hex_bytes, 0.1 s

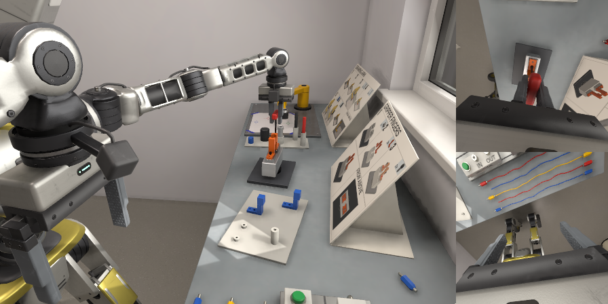R -169 249 279, 0 100 0, -30 0 -95, 110. L 150 385 1044, 0 100 0, 93 -1 -36, 17. Base. Camera 577, -2 43 90, 100 4 0

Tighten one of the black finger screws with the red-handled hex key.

8008008008008008000007FF80080080680BA9EFFF800800800
